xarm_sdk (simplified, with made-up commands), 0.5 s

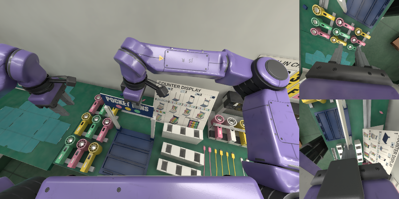R 367 48 387, 1 5 -100, 97 -26 0, 2. L 359 329 375, 0 -1 -100, -100 0 0, 40. Base. Head 0 54. Camera 123 0 762, 58 0 -81, 0 -100 0
right.set_servo_cartesian([366.9, 48.1, 387.2, -179.8, -2.7, 74.9])
right.set_gripper_position(16)
left.set_servo_cartesian([359.2, 328.9, 375.0, 179.9, -0.3, -89.9])
left.set_gripper_position(361)
base.move(0.0, 0.0, 0.0)
head.move(0.0, 54.4)

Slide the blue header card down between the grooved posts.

right.set_servo_cartesian([365.8, 45.0, 380.7, -179.8, -2.7, 74.9])
right.set_gripper_position(0)
left.set_servo_cartesian([359.2, 328.8, 375.0, 179.9, -0.3, -89.9])
base.move(-0.1, 0.0, 0.0)
